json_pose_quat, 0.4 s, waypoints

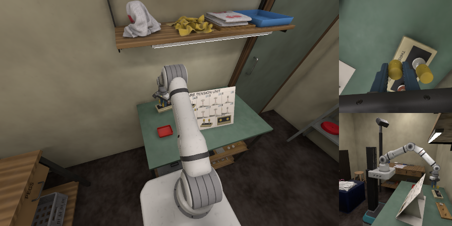R 720 -55 94, 0 0 -100, 82 58 0, 24. Base. Head -18 48. Camera -1 126 809, 64 -21 -74, -31 -95 0
{"arm": {"position": [0.720, -0.055, 0.094], "rotation": [0.001, 0.459, 0.888, 0.000], "gripper": 0.024}, "base": [0.000, 0.000, 0.000], "head": [-0.312, 0.836]}

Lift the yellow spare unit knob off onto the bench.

{"arm": {"position": [0.682, -0.015, 0.059], "rotation": [0.000, 0.578, 0.816, -0.001], "gripper": 0.000}}
